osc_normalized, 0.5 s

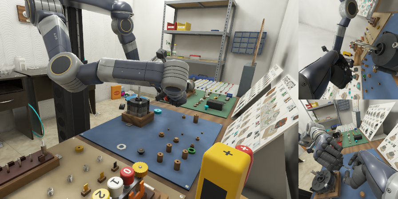R 487 -10 127, -69 29 -67, 39 92 0, 9, tips 18 30 106, 17 64 108, 6 43 74, -10 40 65, -22 41 58. L 477 -5 145, 65 -36 -67, 2 89 -46, 0, tips 17 -37 106, 19 -52 108, 7 -44 69, -10 -42 61, -21 -40 55. Base. Camera 764 -585 332, -49 82 -32, 85 53 6

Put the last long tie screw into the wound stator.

[0.072, -0.029, 0.072, 0.000, 0.000, 0.000, 0.81, 0.000, 0.000, 0.000, 0.000, 0.000, 0.000, 0.000, 0.000, 0.000, 0.000, 0.000, 0.000, 0.005, -0.006, 0.005, 0.000, 0.000, 0.000, 0.000, 0.000, 0.000, 1.00, 0.000, 0.000, 0.000, 0.000, 0.000, 0.000, 0.000, 0.000, 0.000, 0.000, 0.000, 0.000, 0.000, 0.000, 0.000, 0.000, 0.000, 0.000]
